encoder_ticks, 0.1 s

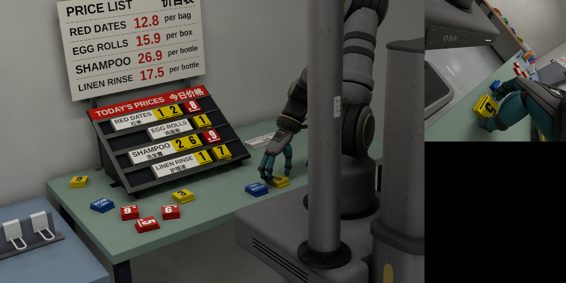R joints 66 32 40 121 13 55 -132, 335 -60 24, 0 0 -100, -10 99 0, 47, tips 13 9 105, 17 69 105, 3 69 105. Torso joints 512. Base. Camera -640 706 574, 81 -48 -34, -53 -84 -7
2797,2418,2507,3429,2194,2668,551,47,13,9,105,17,69,105,3,69,105,512,0,0,2048

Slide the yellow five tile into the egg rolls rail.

2788,2434,2498,3430,2184,2649,552,40,13,14,105,17,64,105,3,64,105,512,0,0,2048
